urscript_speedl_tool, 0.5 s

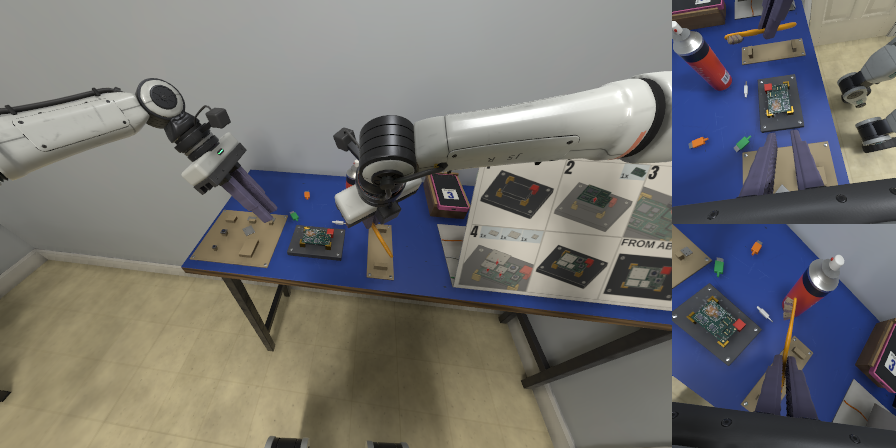R 75 357 368, 7 88 48, 89 -27 38, 7. L -153 353 392, 53 85 -7, -13 0 -99, 21. Base. Head 2 45. Camera 1253, 0 71 71, 100 0 0

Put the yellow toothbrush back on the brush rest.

speedl(in_tool([0.038, -0.043, -0.010, -0.68, 0.57, -1.01]), a=5) # right
rq_move(255) # right
speedl(in_tool([0.000, 0.000, 0.000, 0.00, 0.00, 0.00]), a=5) # left
rq_move(213) # left
set_base([0.000, 0.000, 0.000])
set_head([0.00, 0.00])
